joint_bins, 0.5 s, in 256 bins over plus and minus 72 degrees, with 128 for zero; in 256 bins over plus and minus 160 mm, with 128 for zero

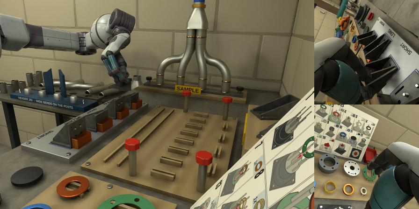R joints 137 34 -72 100 71 -97 63, 774 -60 322, 0 0 -100, 100 -1 0, 119, tips 21 -14 152, 30 130 154, 6 130 155. L joints -25 70 72 123 110 -61 -68, 531 511 108, 47 9 -88, -35 93 -9, 0, tips 22 -48 152, 31 -66 154, 5 -67 154. Torso joints 323. Base. Camera 1164 31 295, -66 68 -33, 71 70 2

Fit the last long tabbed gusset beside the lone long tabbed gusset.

128 128 128 128 128 128 128 255 128 128 128 128 128 128 128 128 128 127 126 120 128 125 135 124 0 128 128 128 128 128 128 128 128 128 128 128 128 128
